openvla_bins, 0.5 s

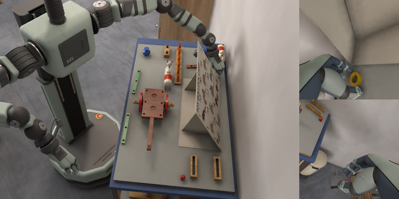R -280 248 1057, 5 66 75, 81 42 -42, 18, tips 13 24 105, 19 55 106, 5 54 106, -9 33 55. L 350 -131 1574, -1 62 79, -64 -61 47, 25, tips 12 -13 105, 13 -65 106, 6 -37 62, -8 -34 56. Base. Camera 1171, 2 -62 -78

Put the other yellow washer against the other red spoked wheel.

128 128 128 128 128 128 57 128 128 128 128 128 128 128 128 128 128 128 128 128 130 130 128 128 128 20 128 123 128 128 132 128 128 128 128 128 128 128 128 128 128
